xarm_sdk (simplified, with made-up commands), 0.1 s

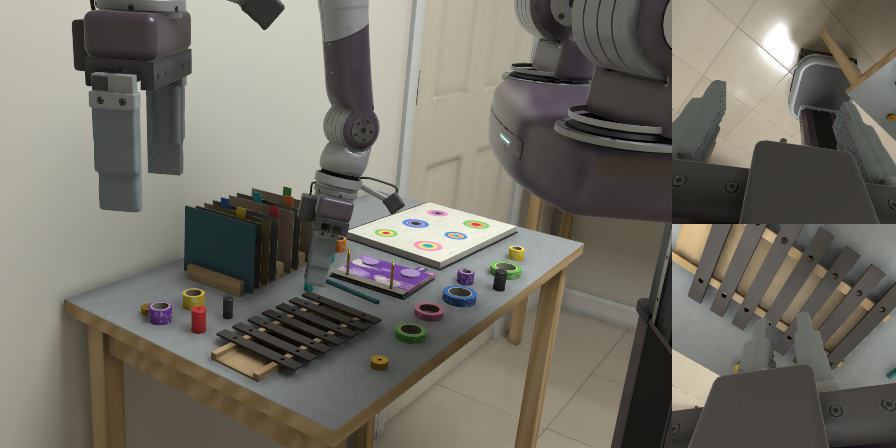R 369 -121 96, 16 17 -97, 17 -98 -14, 22. L 466 340 361, 0 0 -100, 0 -100 0, 94. Base. Camera 284 873 515, 6 -95 -32, -99 -8 6
right.set_servo_cartesian([368.7, -121.1, 96.4, -171.7, -10.6, 8.2])
right.set_gripper_position(197)
left.set_servo_cartesian([465.8, 339.5, 360.8, 180.0, 0.1, 0.0])
left.set_gripper_position(850)
base.move(0.0, 0.0, 0.0)

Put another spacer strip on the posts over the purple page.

right.set_servo_cartesian([396.1, -98.9, 88.8, -173.6, -9.5, -3.0])
left.set_servo_cartesian([465.8, 339.3, 360.8, 180.0, 0.1, 0.0])
